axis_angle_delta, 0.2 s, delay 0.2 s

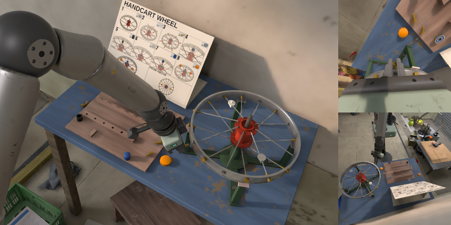R 585 -146 120, 30 -30 -90, 70 71 -1, 11. Camera 37 -334 916, 61 26 -75, 48 -87 9

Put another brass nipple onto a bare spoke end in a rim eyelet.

position: 0.2 -0.4 0.2; rotation: -0.01 -0.28 0.96 0.1; gripper: 0.0
